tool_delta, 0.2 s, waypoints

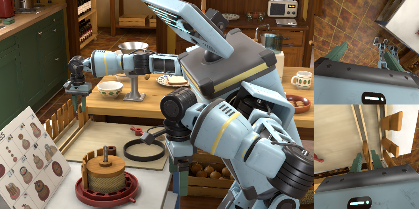R -360 824 2059, -1 100 -1, -98 0 21, 29. L 52 634 1088, 0 100 0, -17 0 98, 110. Base. Camera 944, 0 37 93, 100 0 0

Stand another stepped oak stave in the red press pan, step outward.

R500500500500500500474 L500500500 B500500500
